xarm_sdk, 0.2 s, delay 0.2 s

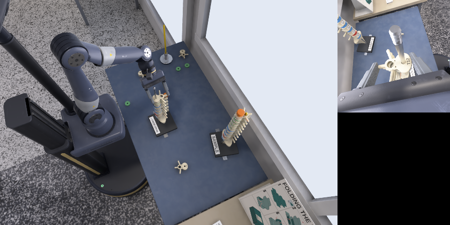R 396 -62 329, 7 -67 -74, -99 -11 0, 76. Base. Camera 253 -581 1287, 14 40 -91, 92 -39 -3
arm.set_servo_cartesian([396.2, -62.4, 328.5, 179.8, -42.1, -83.8])
arm.set_gripper_position(584)
base.move(0.0, 0.0, 0.0)

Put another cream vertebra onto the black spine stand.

arm.set_servo_cartesian([396.5, -61.9, 328.3, 179.8, -42.2, -83.8])
arm.set_gripper_position(692)
